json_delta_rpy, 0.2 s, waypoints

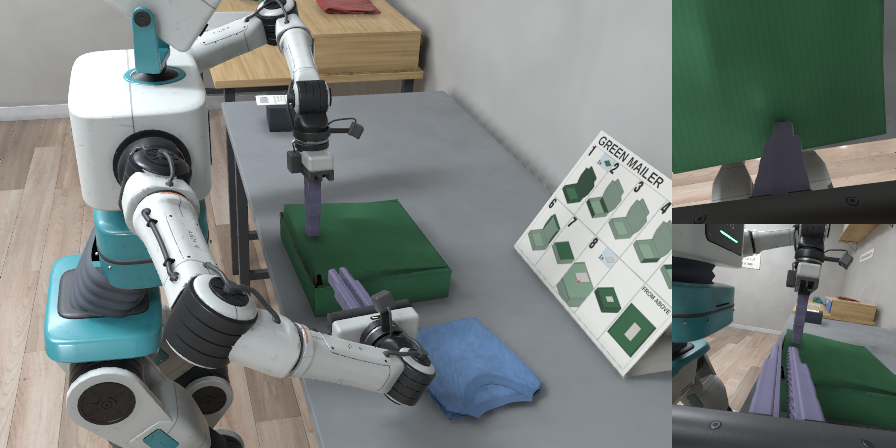R 326 -267 150, -9 100 -3, 100 9 -1, 7. L 341 -27 102, 0 -14 -99, 4 -99 14, 0. Base. Camera 40 -1216 824, 24 83 -50, 96 -26 3

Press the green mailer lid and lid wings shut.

{"right": {"position": {"x": 0.1, "y": 0.1, "z": 0.0}, "grip": 0.07}, "left": {"position": {"x": 0.0, "y": 0.0, "z": -6.0}, "rotation": {"roll": 0.0, "pitch": -0.1, "yaw": 0.0}}}
